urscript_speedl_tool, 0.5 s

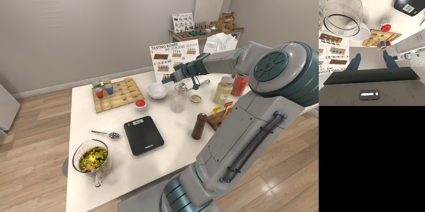R 48 410 637, -64 63 44, -61 -8 -79, 68. Base. Head -24 44. Camera 642, 0 69 72, 100 0 0

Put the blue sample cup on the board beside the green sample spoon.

speedl(in_tool([-0.167, 0.079, 0.187, -0.14, 0.11, -0.15]), a=5)
rq_move(97)
set_base([0.000, 0.000, 0.000])
set_head([0.00, 0.00])
